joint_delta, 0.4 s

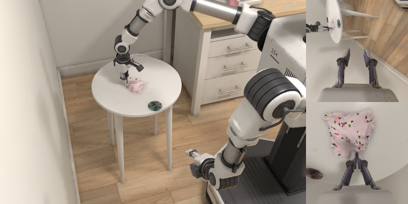R joints 111 31 72 -17 -37 29, 588 -504 636, 0 0 -100, 70 72 0, 3. L joints 123 3 117 88 -50 -78, 483 91 736, 7 -78 -62, -14 61 -78, 40. Torso joints 490. Camera 813 688 1662, -21 -69 -70, -96 29 0

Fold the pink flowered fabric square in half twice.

R497502501499504498504 L501499500500500501500
